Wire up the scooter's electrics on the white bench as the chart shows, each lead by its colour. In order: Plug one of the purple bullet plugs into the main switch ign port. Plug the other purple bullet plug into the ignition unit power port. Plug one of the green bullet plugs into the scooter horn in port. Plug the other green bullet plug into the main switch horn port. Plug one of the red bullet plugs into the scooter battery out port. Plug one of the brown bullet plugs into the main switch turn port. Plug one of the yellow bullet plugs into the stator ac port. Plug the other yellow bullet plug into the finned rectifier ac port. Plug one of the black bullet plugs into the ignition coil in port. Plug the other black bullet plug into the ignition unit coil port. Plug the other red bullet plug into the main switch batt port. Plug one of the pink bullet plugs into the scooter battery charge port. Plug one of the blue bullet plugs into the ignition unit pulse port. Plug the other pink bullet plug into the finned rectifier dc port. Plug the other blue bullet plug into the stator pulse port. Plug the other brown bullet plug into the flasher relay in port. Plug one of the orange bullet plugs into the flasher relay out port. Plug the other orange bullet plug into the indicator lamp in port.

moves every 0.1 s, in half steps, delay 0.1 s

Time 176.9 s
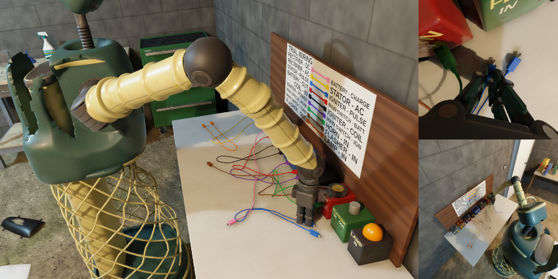C530 R569705448500600500451500413013e497553429

R499470502
R499442502500498500500
R497412505500492500500e463450483
R495394520500484500500e455440487
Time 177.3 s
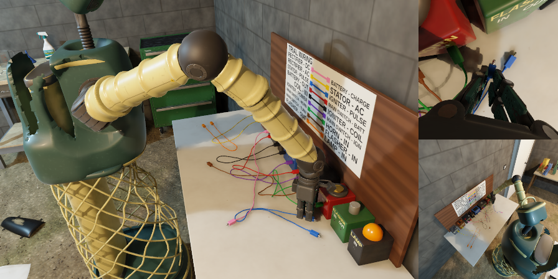C530 R569694448500600500454500411013e492545427

R488390542500480500500e457434501
R483408572499478502500e470440518
R478436600499476502500e491452537
R472466618500474502500e507464552
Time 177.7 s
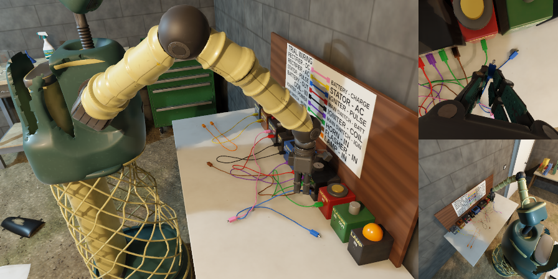C530 R565674463500600500469500405013e486532431

R472486625500472500500e517476558
R470502625500472500500e524488562
R470516625500474502500e531496566
R471528621502474501500e536506569
